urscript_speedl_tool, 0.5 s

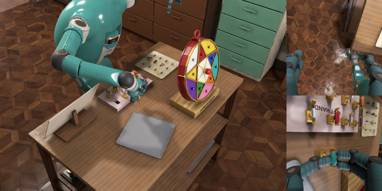R 4 1008 1092, 27 80 53, 48 -59 65, 8, tips 0 -14 130, 12 12 131, -12 11 131. L 210 879 1766, 1 100 -1, -50 0 -87, 126, tips 0 75 145, 12 -74 147, -12 -74 147. Base. Camera 1090, 1 68 73, 100 -2 0

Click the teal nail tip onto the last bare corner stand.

speedl(in_tool([-0.003, 0.003, 0.002, -0.01, 0.00, 0.00]), a=5) # right
rq_move(255) # right
set_thumb([0.000, 0.000, 0.000]) # right
set_index([0.000, 0.000, 0.000]) # right
set_middle([0.000, 0.000, 0.000]) # right
speedl(in_tool([0.000, 0.000, 0.000, 0.00, 0.00, 0.00]), a=5) # left
rq_move(0) # left
set_thumb([0.000, 0.000, 0.000]) # left
set_index([0.000, 0.000, 0.000]) # left
set_middle([0.000, 0.000, 0.000]) # left
set_base([0.000, 0.000, 0.000])
